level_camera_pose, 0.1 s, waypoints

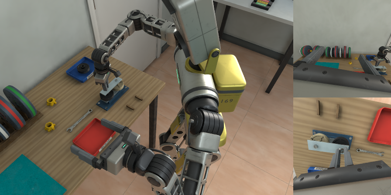R -213 937 835, 0 100 0, -21 0 -98, 13. L -150 569 333, -87 7 50, 50 24 83, 110. Base. Camera 1069, 0 77 63, 100 0 0
R447734459500600500479500402013 L463642333413507550550524583110 B500500500

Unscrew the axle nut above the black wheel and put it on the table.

R454741449500600500414500449000 L462642333
